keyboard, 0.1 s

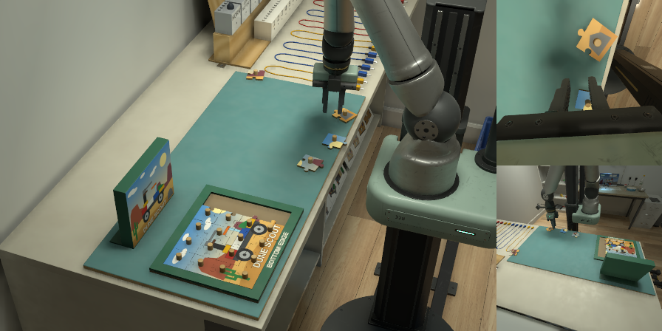R 212 1043 1575, -1 100 0, 99 1 -16, 27. Camera 1115, -1 62 79, 100 1 0

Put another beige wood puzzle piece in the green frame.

> d11 f1 w13
